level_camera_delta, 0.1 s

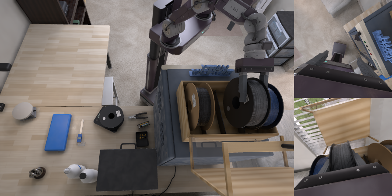R 405 507 252, 2 50 -87, -100 0 -2, 60. L 487 553 722, 0 100 0, -69 0 -73, 110. Camera 2093, 4 90 44, 100 -4 0

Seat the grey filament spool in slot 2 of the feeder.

R497525504501500500490 L497499503500500500500
